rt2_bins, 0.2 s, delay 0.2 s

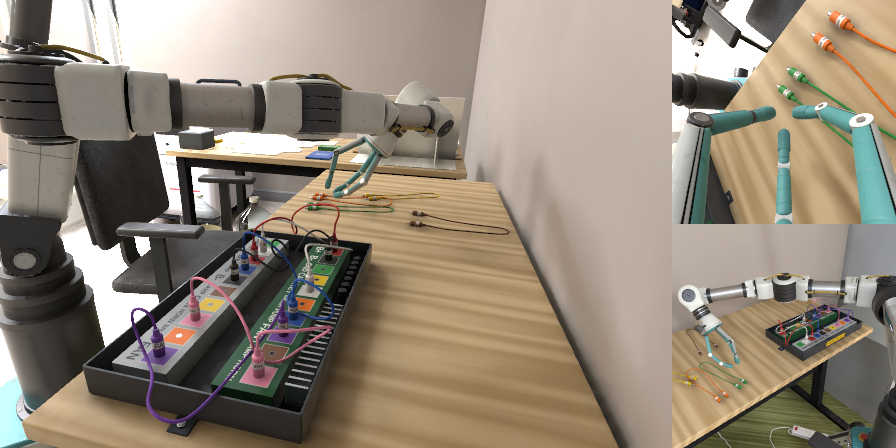R 644 -17 63, -59 30 -75, 67 -34 -66, 22, tips 0 -18 200, 15 9 200, -15 9 199. Base. Camera 187 -887 346, 44 82 -36, 89 -46 2

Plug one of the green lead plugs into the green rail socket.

0 122 134 124 128 128 128 223 128 128 128 128 128 128 128 128 128 128 128 128
